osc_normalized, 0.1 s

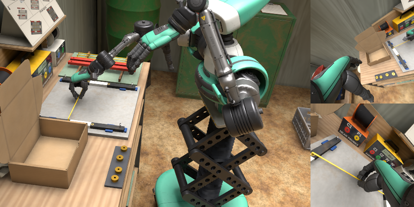R 636 -94 909, 6 -6 -100, 95 -30 7, 1, tips 15 38 125, 24 53 125, 6 54 125, -10 41 62, -21 40 56. L 413 323 1268, 0 0 -100, -100 0 0, 96, tips 15 12 123, 21 -106 124, 4 -106 125, -13 -107 122, -28 -104 102. Base. Camera 589 1151 1701, -20 -81 -55, -98 18 9

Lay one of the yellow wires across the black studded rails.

[-0.002, 0.001, -0.007, 0.000, 0.000, 0.000, 1.00, 0.000, 0.000, 0.000, 0.000, 0.000, 0.000, 0.000, 0.000, 0.000, 0.000, 0.000, 0.000, 0.000, 0.000, 0.000, 0.000, 0.000, 0.000, 0.000, 0.000, 0.000, -1.00, 0.000, 0.000, 0.000, 0.000, 0.000, 0.000, 0.000, 0.000, 0.000, 0.000, 0.000, 0.000, 0.000, 0.000, 0.000, 0.000, 0.000, 0.000]
